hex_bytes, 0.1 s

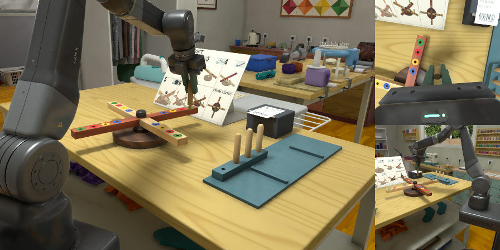R 18 244 1045, 18 94 28, 85 0 -53, 16. Base. Camera 1399, 1 33 94, 100 -2 0

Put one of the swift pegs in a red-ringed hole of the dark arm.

8C072F84B82380478DEBB800800800
